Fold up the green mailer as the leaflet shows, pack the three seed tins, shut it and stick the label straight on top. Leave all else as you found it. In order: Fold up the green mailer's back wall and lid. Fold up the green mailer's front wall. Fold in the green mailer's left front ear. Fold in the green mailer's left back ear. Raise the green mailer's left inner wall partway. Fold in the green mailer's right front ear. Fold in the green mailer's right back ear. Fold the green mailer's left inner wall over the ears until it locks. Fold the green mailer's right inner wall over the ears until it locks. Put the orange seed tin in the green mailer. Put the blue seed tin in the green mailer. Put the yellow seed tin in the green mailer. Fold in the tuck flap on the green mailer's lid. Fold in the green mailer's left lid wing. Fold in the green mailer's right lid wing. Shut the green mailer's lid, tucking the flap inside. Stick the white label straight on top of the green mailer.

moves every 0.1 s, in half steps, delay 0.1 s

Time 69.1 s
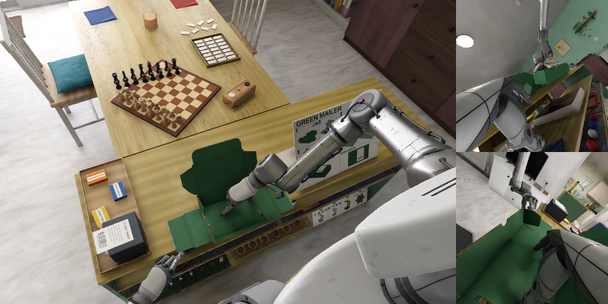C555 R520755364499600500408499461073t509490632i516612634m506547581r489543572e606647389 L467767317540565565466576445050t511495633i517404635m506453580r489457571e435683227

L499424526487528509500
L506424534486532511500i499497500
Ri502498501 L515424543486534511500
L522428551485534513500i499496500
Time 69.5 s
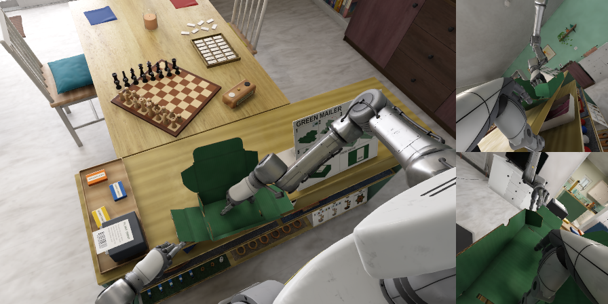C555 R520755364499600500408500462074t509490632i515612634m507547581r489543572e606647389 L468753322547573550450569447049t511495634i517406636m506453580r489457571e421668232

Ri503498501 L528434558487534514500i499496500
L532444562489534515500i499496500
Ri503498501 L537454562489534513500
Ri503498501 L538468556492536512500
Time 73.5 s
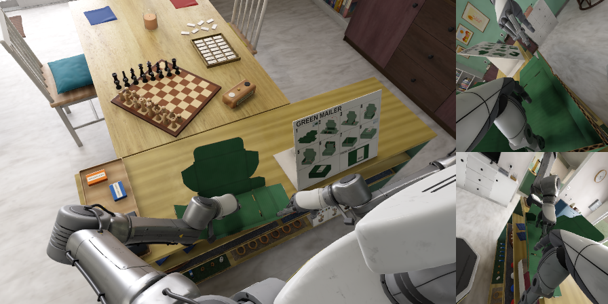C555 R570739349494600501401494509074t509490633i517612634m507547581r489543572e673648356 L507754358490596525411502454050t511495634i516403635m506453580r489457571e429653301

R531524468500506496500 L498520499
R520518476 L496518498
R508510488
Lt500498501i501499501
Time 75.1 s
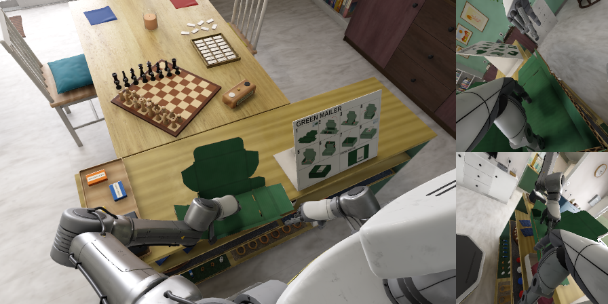C555 R576743344496600501401496513074t509490633i517612634m506547581r489543572e678651349 L508755358488596525411502454051t511495634i516403635m506453580r489457571e430655301

Li502498500
Lt501496500
hold
Li502498501
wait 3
Lt500495500i501501500m500500499
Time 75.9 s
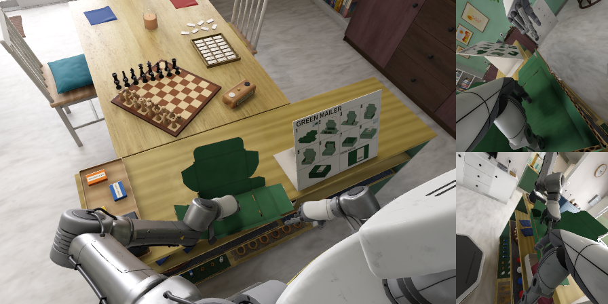C555 R576743344496600501401496513074t509490633i517612634m506547581r489543572e678651349 L508755358489596525411502454051t511495634i516403636m506453580r489457571e430656300

Lt500491500i500506500m500500497r500500497
Lt501489500i501508500m500500496
Lt501491500i501507500r500500497
Lt500493500i501505500m500500497r500500497
Lt500494501i501504501m500500497r500500497
Lt500495501i501503501m500500497r500499497
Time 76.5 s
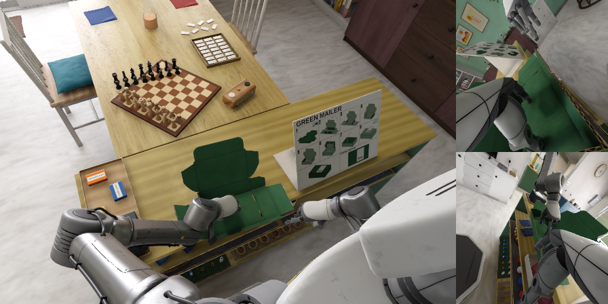C555 R576743344496600501401496513074t509490633i517612634m506547581r489543572e678651349 L508755358489596525411502454051t511496633i516404635m506453576r489457567e430656300

Lt500496501i501502501r500499499
Li501501500m500500501r500499501
Lt500495500i501503500
Lt500493500i501504500
Lt500494500i501503500m500499500
Lt500495500i501502500
Lt500496501
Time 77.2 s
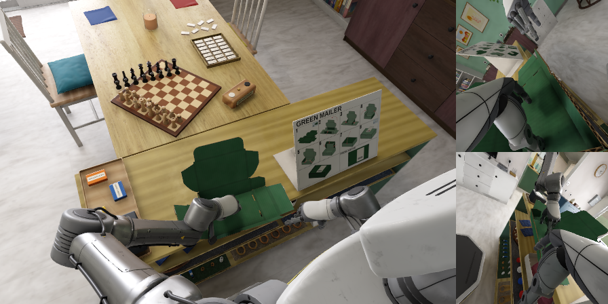C555 R576743344496600501401496513074t509490633i517612634m506547581r489543572e678651349 L508755358489596525411502454052t511496633i516404635m506453575r489455567e430656300

Li501501501m500500501r500501501
Lt500497501m500501502
Lr500501502
Lm500500502
Lt500496500i501502500
Lt500494500i501504500m501500500r500499499
Lm500500498r500499498
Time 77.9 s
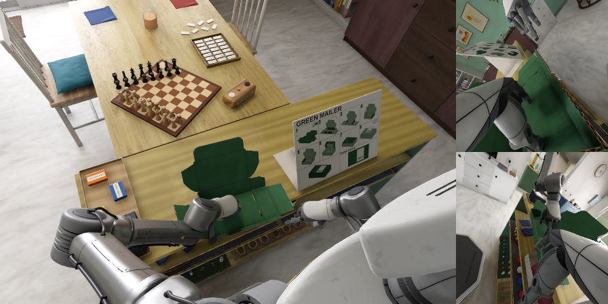C555 R576743344496600501401496513074t509490633i517612634m506547581r489543572e678651349 L508755358489596525411502454052t511496634i515404635m507453577r489456568e430656300

Lt500495500i501503500m500500497
Li501502501m500500498
Lt500496501m501500500
Li501501501m500500502r500500501
Lt500497501
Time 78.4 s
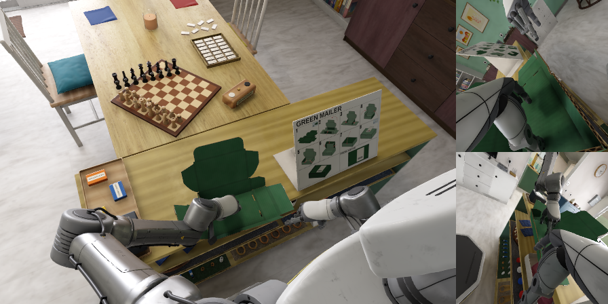C555 R576743344496600501401496513074t509490633i517612634m506547581r489543572e678651349 L508755358489596525411502454051t511496634i515404636m507453575r489456567e430656300

Lr500501502
Lt500495500i501503500
Lt500492500i501505500m500500499r500500499
Lt500492500m500500497r500499497
Lt500493500i501504500
Lt500495501i501503501
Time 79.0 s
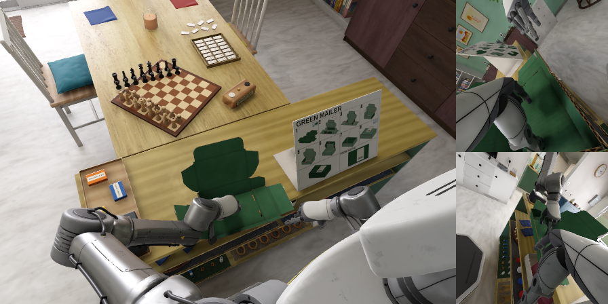C555 R576743344496600501401496513074t509490633i517612634m506547581r489543572e678651349 L508755358489596525411502454052t511496633i515404635m507453575r489456566e430656301

Li501502501
Lt500496501m500500501r500500501
Lt500497500i501501500m500500502r500500502
Lt500495500i501503500
Lt500493500i501505500m501500500r500500499
Lt500494500i501504500m500500499
Lt500495501i501503501
Lt500496501i501502501
Li501501501m500500501r500500501
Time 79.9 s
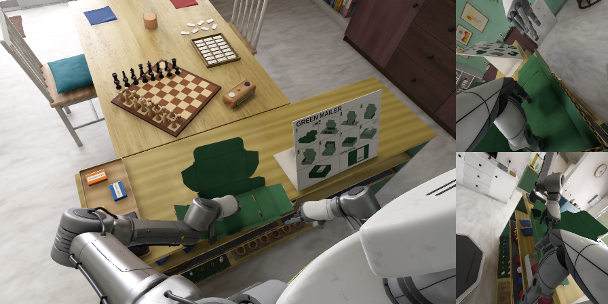C555 R576743344496600501401496513074t509490633i517612634m506547581r489543572e678651349 L508755359489596525411502454052t511496634i515404635m507453574r489456566e430656301

Lt500497500m500500502r500500502
Lt500495500i501502500
Lt500493500i501505500m500500499
Lt500493500i501504500r500500498
Lt500495501i501503501m500500498
Li501502501r500500499
Lt500496501m500500501r500500501
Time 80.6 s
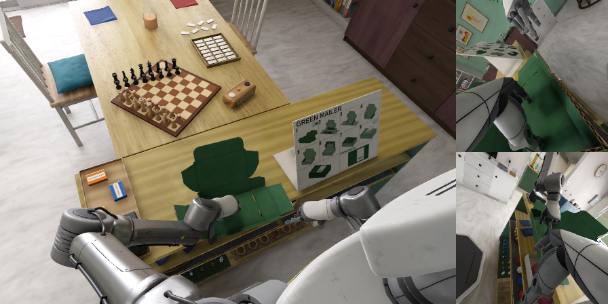C555 R576743344496600501401496513074t509490633i517612634m506547581r489543572e678651349 L508755359489596525411502454052t511496633i515404635m507453575r489456566e430656300

hold
Lt500494500i501504500
Lt500491500i501507500m500500499r500500499
Lt500491500m500500497r500499497
Lt500493500i501505500
Lt500494500i501503500
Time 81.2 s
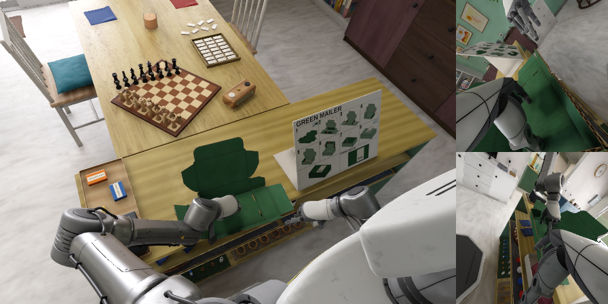C555 R576743344496600501401496513074t509490633i517612634m506547581r489543572e678651349 L508755358489596525411502454051t511496634i515404635m507453574r489455566e430656301

Lt500495501r500501501
Lt500496501i501502501m500500502r500501502
Li501501501m500500503r500501503
Lt500497500m500500503
Lm500500503r500500502
Lr500500502
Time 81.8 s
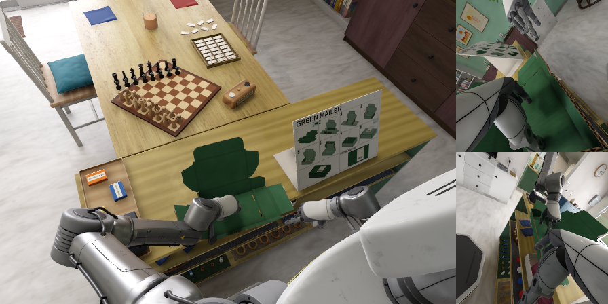C555 R576743344496600501401496513074t509490633i517612634m506547581r489543572e678651349 L508755358489596525411502454051t511496634i515404635m507453575r489456567e430655301

Lm500500502
Li501500500r500501502
Lm500500501
Lm500500501
hold
Lt500498501m500500501
hold
Lr500500501
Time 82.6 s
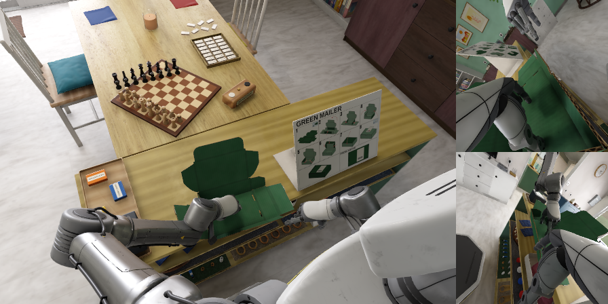C555 R576743344496600501401496513074t509490633i517612634m506547581r489543572e678651349 L508755358489596525411502454052t511496633i515404635m507453579r489457570e430656300

hold
hold
R488528497500506491500
R479552499498510486500e457544524
R477540520497504488500e455526538
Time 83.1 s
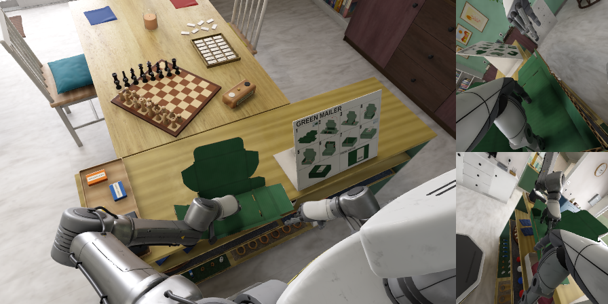C555 R576745344498600501401498514074t509490633i517612634m506547581r489543572e676653349 L508755358489596525411502454051t511496634i515404635m507453579r489457570e430655301

R482512542500492496500e467492546
R484498552501486498500e471474551
R484496552501484498500
R477492549500482500500i499500500
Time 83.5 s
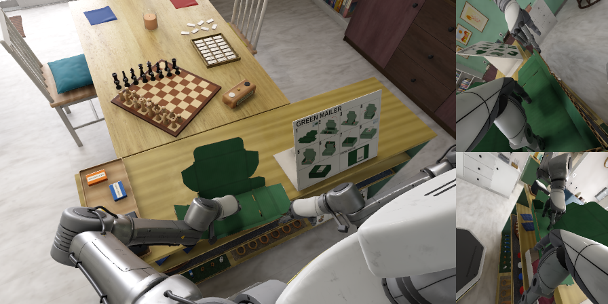C555 R572750350503600500401503511074t509490633i517612634m506547581r489543572e669654358 L508755359489596525411502454051t511496634i515404635m507453579r489457570e430655301

R469488545500478500500
R461488539500476500500
R455490534500476500500
R450494525498476499500i499502499
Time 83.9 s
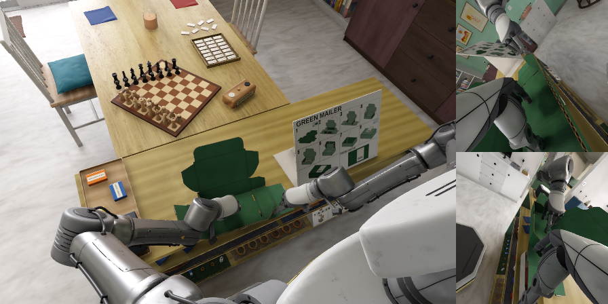C555 R566749360503600501400503496073t509490633i517610635m506547581r489543572e660647370 L508755359489596525411502454051t511496634i515404635m507453579r489457570e430655301

R447496514498476499500i499503499
R445498503501478498500
R445502489500480500500
R459508478500484500500i500503499
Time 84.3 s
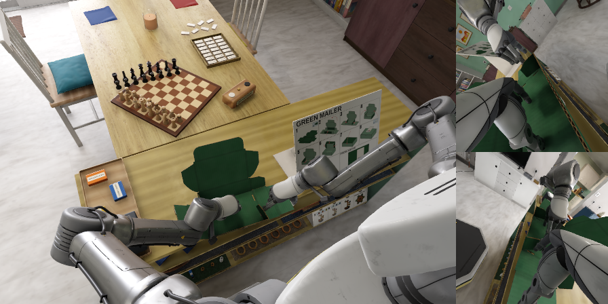C555 R556748364503600501402503479073t509490633i516611634m506547581r489543572e645643381 L508755359489596525411502454051t511496634i515404635m507453579r489457570e430655301

R473512469500490500500
R482514465500494500500
R484512468500496500500
R490506480i501501500
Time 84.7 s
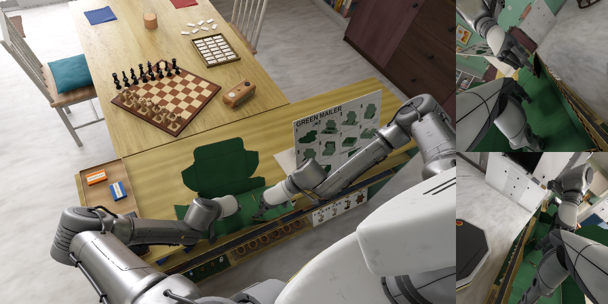C555 R550750359503600501404503471074t509490633i515613634m506547581r489543572e637646383 L508755358489596525411502454051t511496634i515404635m507453579r489457570e430655301

Ri501500500
hold
Ri501500500
hold
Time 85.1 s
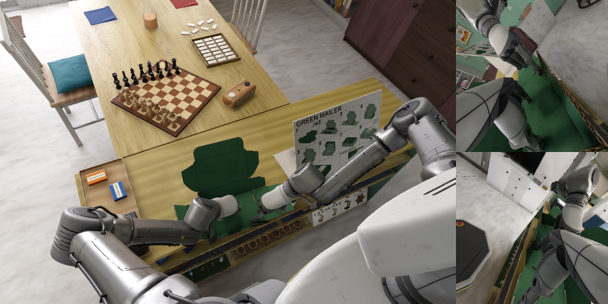C555 R548751356503600501405503470074t509490633i516613634m506547581r489543572e636648383 L508755358489596525411502454051t511496634i515404635m507453579r489457570e430655301

hold
Ri501500500
hold
hold
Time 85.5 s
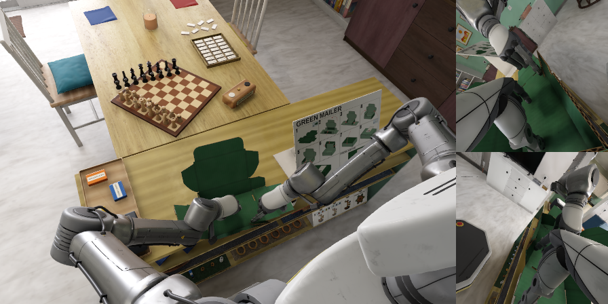C555 R548751356503600501405503470074t509490633i516613634m506547581r489543572e636648383 L508755358489596525411502454051t511496634i515404635m507453579r489457570e430655301

Ri501499500
Ri501498500
Ri500497501
Ri500496501
Ri500494502
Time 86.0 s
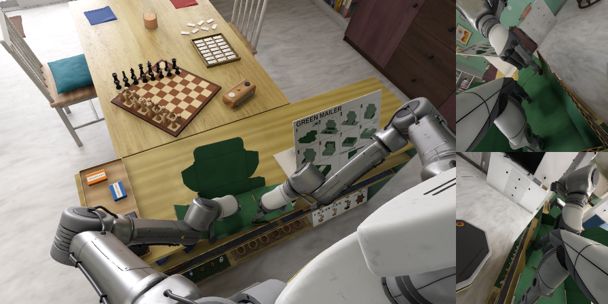C555 R548751356503600501405503470073t509490633i517611634m507547581r489543572e636648383 L508755358489596525411502454051t511496634i515404635m507453579r489457570e430655301

Ri500494502
Ri500494502
Ri500495501
hold
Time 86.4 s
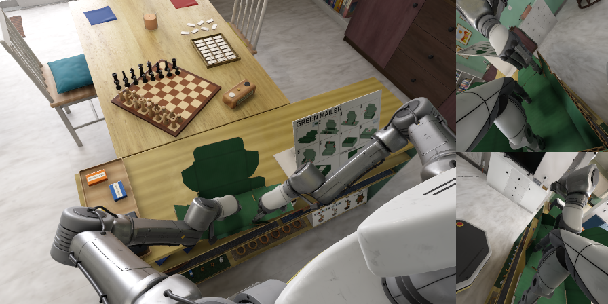C555 R548751356503600501405503470070t509490633i516606636m507547581r489543572e636648383 L508755358489596525411502454051t511496634i515404635m507453579r489457570e430655301

hold
R516488519500512500500
R531478537500526500500
R545480535500534500500i501500500
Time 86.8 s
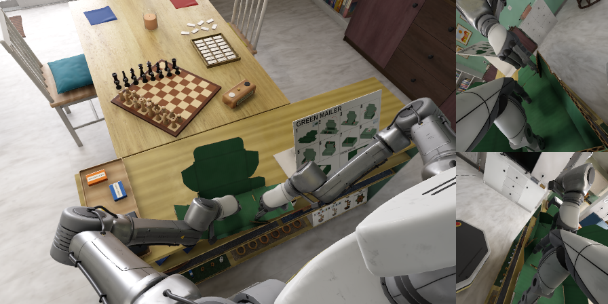C555 R550750358503600501403503476069t509490633i516603636m506547581r489543572e638647382 L508755358489596525411501454051t511496634i515404635m507453579r489457570e430655301

R551488518500536500500i500507499
R551494500500536500500i500509498
R549500495502534501500i499508498
R541504517503534499500e551516454
